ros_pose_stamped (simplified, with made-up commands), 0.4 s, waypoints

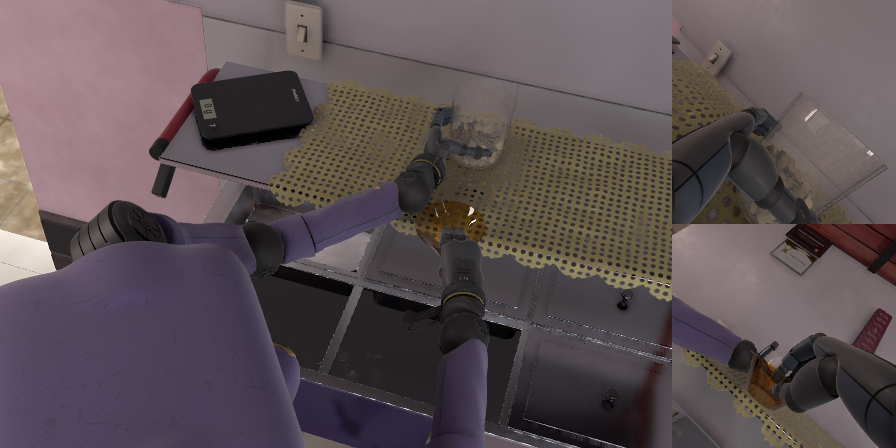R 527 256 1287, 29 71 -64, 25 59 77, 0, tips 17 35 104, 26 48 106, 7 48 106. L 687 536 1266, 99 12 -11, 12 -99 -1, 83, tips 17 17 101, 26 -99 102, 7 -99 102. Camera 44 -616 2379, 22 65 -73, 95 -30 2
right_pose: {position: {x: 0.5273, y: 0.2559, z: 1.2865}, orientation: {x: 0.176, y: 0.889, z: 0.414, w: 0.082}}
right_gripper: {position: 0.0000}
right_thumb: {thumb_x: 0.0169, thumb_y: 0.0354, thumb_z: 0.1043}
right_index: {index_x: 0.0263, index_y: 0.0483, index_z: 0.1057}
right_middle: {middle_x: 0.0072, middle_y: 0.0483, middle_z: 0.1057}
left_pose: {position: {x: 0.6866, y: 0.5357, z: 1.2658}, orientation: {x: -0.743, y: -0.042, z: -0.666, w: 0.042}}
left_gripper: {position: 0.0826}
left_thumb: {thumb_x: 0.0165, thumb_y: 0.0168, thumb_z: 0.1007}
left_index: {index_x: 0.0263, index_y: -0.0988, index_z: 0.1017}
left_middle: {middle_x: 0.0072, middle_y: -0.0988, middle_z: 0.1017}

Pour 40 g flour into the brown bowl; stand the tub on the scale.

right_pose: {position: {x: 0.5273, y: 0.2562, z: 1.2863}, orientation: {x: 0.176, y: 0.889, z: 0.415, w: 0.082}}
right_gripper: {position: 0.0005}
right_thumb: {thumb_x: 0.0208, thumb_y: 0.0543, thumb_z: 0.0953}
right_index: {index_x: 0.0263, index_y: 0.0352, index_z: 0.0997}
right_middle: {middle_x: 0.0072, middle_y: 0.0342, middle_z: 0.0967}
left_pose: {position: {x: 0.6866, y: 0.5360, z: 1.2666}, orientation: {x: -0.743, y: -0.042, z: -0.666, w: 0.043}}
left_thumb: {thumb_x: 0.0174, thumb_y: 0.0060, thumb_z: 0.1048}
left_index: {index_x: 0.0263, index_y: -0.0904, index_z: 0.1040}
left_middle: {middle_x: 0.0072, middle_y: -0.0943, middle_z: 0.1040}
